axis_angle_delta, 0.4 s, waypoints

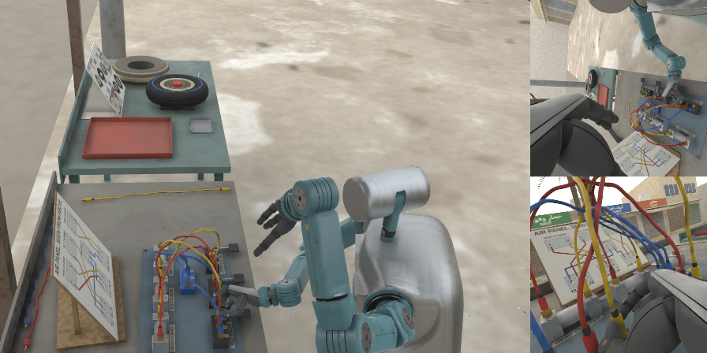R 529 -5 899, 61 63 -47, 77 -62 17, 1, tips 22 36 105, 18 59 107, 7 45 63. L 387 276 1393, 58 5 -81, 0 100 6, 96, tips 15 12 123, 21 -106 124, 4 -106 125. Base. Camera 292 1360 2153, 8 -87 -49, -99 -13 7

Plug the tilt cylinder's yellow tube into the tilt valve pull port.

right position: -2.6 -3.4 3.0; rotation: -0.60 0.77 -0.22 4.8; gripper: 0.9; thumb: 0.0 -0.6 0.1; index: 0.0 0.6 -0.1; middle: 0.0 0.0 0.1
left position: 0.1 0.0 0.0; rotation: 0.13 0.99 0.08 0.5
base: 0.0 0.0 0.0
